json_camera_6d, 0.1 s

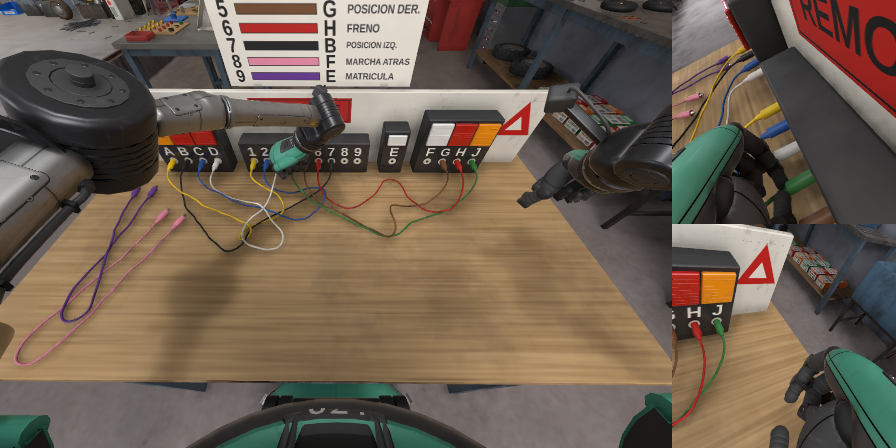R 349 -51 436, -16 43 89, 77 -51 39, 13, tips 17 27 106, 17 67 108, 6 43 74, -10 40 66, -21 39 60. L -117 -140 640, 2 40 92, 100 0 -2, 0, tips 16 -38 105, 18 -55 110, 7 -45 63, -10 -42 56, -22 -41 51. Base. Head 0 46. Camera 451, 0 -61 -79
{"right": {"position": [0.349, -0.051, 0.436], "rotation": [-0.621, -0.743, 0.250, 0.767, -0.509, 0.391], "gripper": 0.013, "thumb": [0.017, 0.027, 0.106], "index": [0.017, 0.067, 0.108], "middle": [0.006, 0.043, 0.074], "ring": [-0.010, 0.040, 0.066], "little": [-0.021, 0.039, 0.060]}, "left": {"position": [-0.117, -0.140, 0.640], "rotation": [0.010, -0.918, 0.396, 1.000, 0.001, -0.025], "gripper": 0.000, "thumb": [0.016, -0.038, 0.105], "index": [0.018, -0.055, 0.110], "middle": [0.007, -0.045, 0.063], "ring": [-0.010, -0.042, 0.056], "little": [-0.022, -0.041, 0.051]}, "base": [0.000, 0.000, 0.000], "head": [0.000, 0.799]}

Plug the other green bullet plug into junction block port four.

{"right": {"position": [0.349, -0.052, 0.438], "rotation": [-0.620, -0.743, 0.252, 0.767, -0.508, 0.392], "gripper": 0.013, "thumb": [0.018, 0.027, 0.106], "index": [0.017, 0.066, 0.108], "middle": [0.006, 0.044, 0.074], "ring": [-0.010, 0.040, 0.066], "little": [-0.021, 0.039, 0.059]}, "left": {"position": [-0.118, -0.146, 0.643], "rotation": [0.012, -0.919, 0.394, 1.000, 0.002, -0.025], "gripper": 0.000, "thumb": [0.020, -0.058, 0.093], "index": [0.024, -0.032, 0.091], "middle": [0.007, -0.045, 0.063], "ring": [-0.010, -0.043, 0.056], "little": [-0.021, -0.041, 0.051]}, "base": [0.000, 0.000, 0.000], "head": [0.000, 0.798]}
